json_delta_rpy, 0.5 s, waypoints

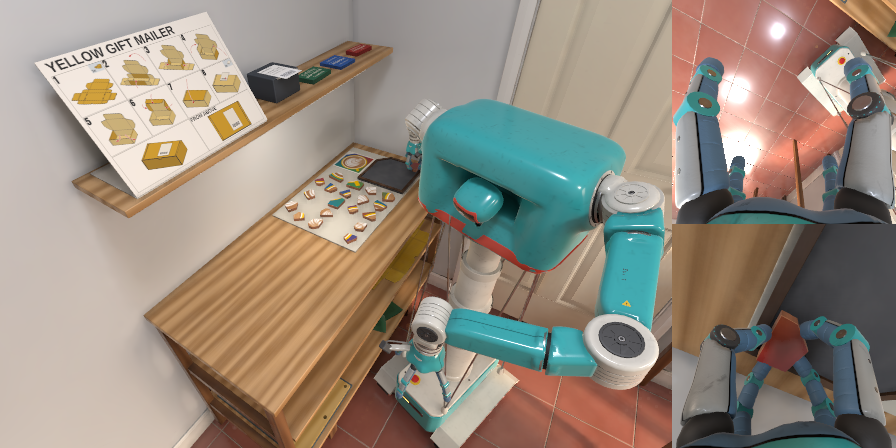R -305 -550 859, -5 4 -100, 0 -100 -4, 32, tips 0 -24 123, 27 0 123, 0 22 123, -28 0 123. L 461 139 952, 0 0 -100, 0 -100 0, 126, tips 0 73 123, 73 0 123, 0 -73 123, -73 0 123. Base. Camera 851 364 1797, -45 -60 -66, -77 63 -5

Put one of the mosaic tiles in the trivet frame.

{"right": {"position": {"x": -2.3, "y": 1.5, "z": -7.3}, "grip": 0.14, "thumb": {"thumb_x": 0.0, "thumb_y": 5.0, "thumb_z": -2.0}, "index": {"index_x": -7.0, "index_y": -1.0, "index_z": -2.0}, "middle": {"middle_x": 0.0, "middle_y": -6.0, "middle_z": -2.0}, "ring": {"ring_x": 6.1, "ring_y": -1.0, "ring_z": -2.1}}, "left": {"position": {"x": -0.1, "y": 0.1, "z": 0.0}}}
